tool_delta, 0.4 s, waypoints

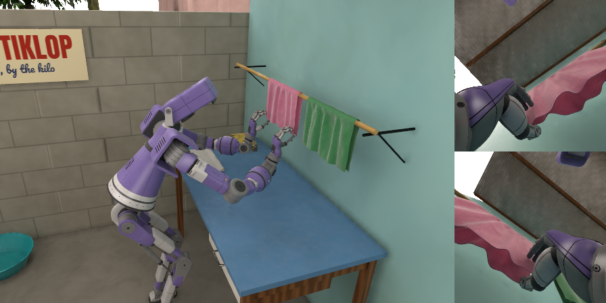R 342 627 1620, 82 -50 28, -47 -87 -17, 42, tips 15 19 125, 21 75 126, 4 75 125, -13 76 122. L 245 633 1882, 82 -50 29, 47 87 17, 42, tips 15 -18 125, 21 -75 125, 4 -75 126, -13 -76 122. Base. Camera 1804, 1 42 91, 100 -3 0

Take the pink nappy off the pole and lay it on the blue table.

R500510504500500500499t500500500i500500500m500500500r500500500 L500490503500500500499t500500500i500500500m500500500r500500500 B500500500
